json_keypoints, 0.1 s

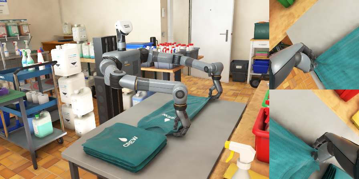R 637 -336 35, -59 0 -81, 81 -1 -59, 1, tips 17 43 121, 25 60 124, 6 60 124, -13 56 121. L 640 262 34, -59 0 -81, -81 1 59, 1, tips 17 -43 121, 25 -60 124, 6 -60 124, -13 -55 121. Base. Camera 1086 -1320 597, -55 78 -29, 82 57 -6
{"right": {"points": [708.1, -335.8, 131.7, 629.1, -336.1, 40.8, 645.9, -336.3, 28.6], "thumb": [17.4, 42.5, 121.0], "index": [24.7, 59.6, 123.7], "middle": [5.6, 60.0, 123.6], "ring": [-13.4, 56.0, 121.2]}, "left": {"points": [711.2, 261.6, 130.7, 632.2, 261.7, 39.9, 648.8, 261.5, 27.7], "thumb": [17.3, -42.9, 121.2], "index": [24.7, -59.7, 124.0], "middle": [5.6, -60.5, 124.3], "ring": [-13.3, -55.3, 121.0]}, "base": [0.0, 0.0, 0.000]}

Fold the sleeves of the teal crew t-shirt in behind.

{"right": {"points": [709.1, -335.8, 130.6, 630.6, -336.3, 39.3, 646.8, -336.5, 27.6], "thumb": [20.7, 67.8, 107.7], "index": [23.7, 43.6, 117.3], "middle": [5.6, 52.0, 120.0], "ring": [-13.4, 55.8, 121.1]}, "left": {"points": [712.1, 261.3, 129.4, 633.4, 261.5, 38.3, 649.6, 261.4, 26.5], "thumb": [21.5, -68.5, 107.8], "index": [23.7, -42.3, 117.0], "middle": [5.6, -50.4, 120.0], "ring": [-13.4, -55.2, 121.0]}}
